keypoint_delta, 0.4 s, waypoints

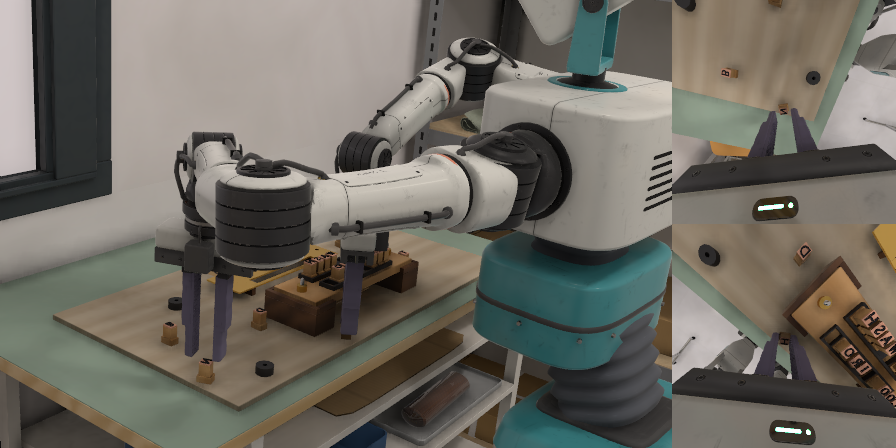R 66 581 1247, 0 100 0, 1 0 100, 21. L -128 554 1078, 0 100 0, 97 0 -24, 27. Base. Camera 615, 3 32 95, 100 -8 0

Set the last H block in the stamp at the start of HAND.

R500496500500500513500500487 L500500500 B500500500
